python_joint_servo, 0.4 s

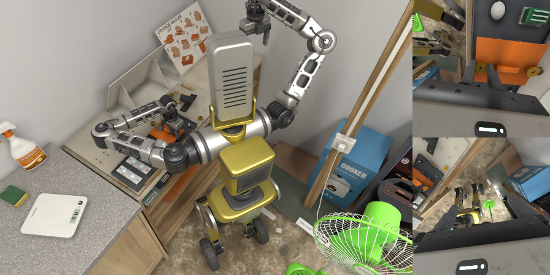R joints 164 43 -122 90 -39 115 -137, 317 -250 438, 0 0 -100, 0 -100 0, 110. L joints 95 47 -97 128 -89 85 -166, 333 147 77, 0 0 -100, 92 39 0, 26. Torso joints 379. Base. Camera -504 320 1088, 58 -23 -78, -43 -90 -6
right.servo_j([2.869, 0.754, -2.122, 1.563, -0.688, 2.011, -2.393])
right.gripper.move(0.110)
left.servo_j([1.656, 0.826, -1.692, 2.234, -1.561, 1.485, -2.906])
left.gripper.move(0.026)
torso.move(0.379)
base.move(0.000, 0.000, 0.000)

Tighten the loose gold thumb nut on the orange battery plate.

right.servo_j([2.868, 0.755, -2.122, 1.565, -0.689, 2.009, -2.392])
left.servo_j([1.654, 0.825, -1.694, 2.235, -1.566, 1.484, -2.135])
left.gripper.move(0.039)
